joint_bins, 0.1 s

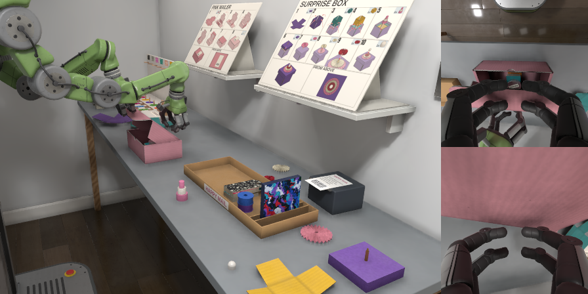R joints -14 25 35 44 156 122 46, 606 17 90, 0 32 -95, -34 89 30, 20, tips 18 -18 131, 18 18 131, -18 18 130, -18 -18 131. L joints -29 -40 85 77 46 -135 -13, 426 26 164, 27 -8 -96, 1 100 -8, 20, tips 18 18 130, 18 -18 131, -18 -18 131, -18 19 131. Torso joints 710. Base. Camera 93 -1421 533, 43 84 -33, 89 -45 1

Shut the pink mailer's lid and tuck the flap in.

127 128 126 129 129 125 130 41 128 128 128 128 128 128 128 128 128 128 128 128 128 128 128 128 128 128 128 41 128 128 128 128 128 128 128 128 128 128 128 128 128 128 128 128
